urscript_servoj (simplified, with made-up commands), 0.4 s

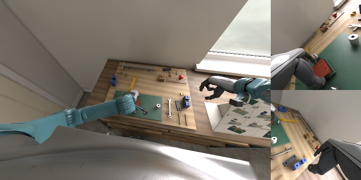R joints 16 65 -10 134 57 -73 25, 411 -290 199, 0 0 -100, 94 35 0, 19, tips 15 23 124, 15 71 126, 7 43 74. L joints 28 22 -64 122 -5 -96 65, 374 61 53, 0 1 -100, -100 0 0, 33, tips 15 -13 124, 15 -78 125, 6 -45 63. Torso joints 326. Base. Camera 130 12 587, 53 9 -85, 17 -99 0
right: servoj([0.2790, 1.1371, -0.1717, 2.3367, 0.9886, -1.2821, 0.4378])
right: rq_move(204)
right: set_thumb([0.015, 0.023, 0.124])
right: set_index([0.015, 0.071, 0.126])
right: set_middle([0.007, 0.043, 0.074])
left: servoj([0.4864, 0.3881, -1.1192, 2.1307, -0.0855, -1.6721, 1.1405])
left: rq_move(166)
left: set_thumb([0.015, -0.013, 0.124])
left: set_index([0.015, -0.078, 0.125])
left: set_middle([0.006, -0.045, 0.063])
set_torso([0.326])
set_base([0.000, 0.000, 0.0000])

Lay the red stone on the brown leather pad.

left: servoj([0.4735, 0.3911, -1.1254, 2.1019, -0.0984, -1.6363, 1.1484])
left: rq_move(208)
left: set_thumb([0.016, -0.032, 0.121])
left: set_index([0.017, -0.059, 0.121])
